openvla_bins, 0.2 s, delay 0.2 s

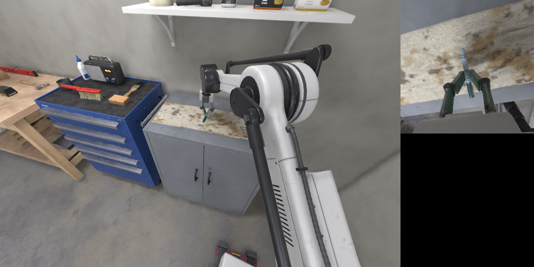R 40 -118 902, 0 71 71, 95 22 -22, 11. Base. Head 23 45. Camera 648, 0 -71 -71

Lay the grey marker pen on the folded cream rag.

128 134 134 128 128 128 0 128 128 128 128 128
